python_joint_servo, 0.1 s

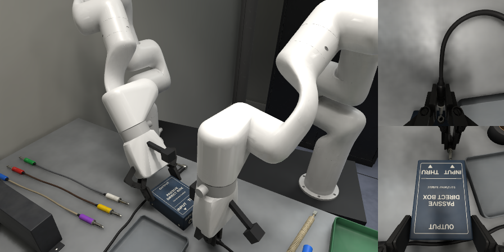R joints 70 -24 -39 160 34 13 -71, 386 -89 45, 20 55 -81, 94 -34 0, 89. L joints 38 7 -6 121 1 52 101, 468 75 42, 0 0 -100, 94 -34 0, 13. Camera 828 165 557, -78 -32 -54, -37 93 0
right.servo_j([1.224, -0.415, -0.680, 2.787, 0.589, 0.234, -1.244])
right.gripper.move(0.089)
left.servo_j([0.663, 0.127, -0.107, 2.115, 0.019, 0.901, 1.768])
left.gripper.move(0.013)

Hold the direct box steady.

right.servo_j([1.223, -0.416, -0.678, 2.788, 0.588, 0.233, -1.243])
left.servo_j([0.664, 0.129, -0.106, 2.117, 0.020, 0.896, 1.769])
left.gripper.move(0.000)
